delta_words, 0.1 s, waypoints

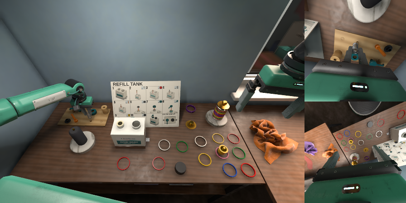R 305 277 242, 0 100 0, -98 0 19, 110. L -402 646 538, -1 100 0, -100 -1 -4, 20. Base. Camera 749, 0 71 70, 100 0 0

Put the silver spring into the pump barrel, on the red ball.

R right 0 tipaway 0 L right 53 up 45 near 28 ccw 1 close 3 B500500500
